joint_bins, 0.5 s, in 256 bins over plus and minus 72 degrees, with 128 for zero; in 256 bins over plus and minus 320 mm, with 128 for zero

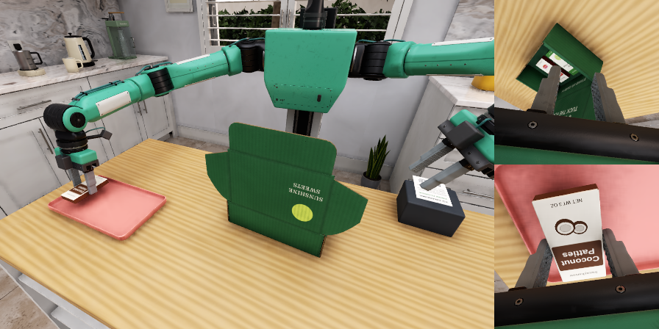R joints 75 46 -73 51 77 -80 7, 758 -525 43, 14 0 -99, 6 100 0, 56. L joints 107 55 -107 83 128 -79 -44, 638 317 210, -6 -49 -87, 91 32 -25, 35. Torso joints 555. Base. Camera 1108 124 471, -79 -29 -53, -35 94 0

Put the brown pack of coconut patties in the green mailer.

132 129 130 130 127 122 129 123 128 128 128 128 128 128 128 82 128 128 128 128
